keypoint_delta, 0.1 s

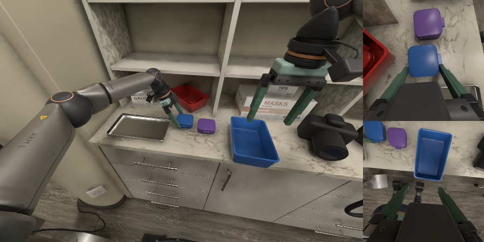R 224 217 255, 0 100 0, 99 0 -15, 80. L -6 414 475, 44 90 -6, -15 0 -99, 80. Camera 432, 0 66 75, 100 0 0

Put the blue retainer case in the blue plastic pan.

R500500500 L500501500502500516497500484
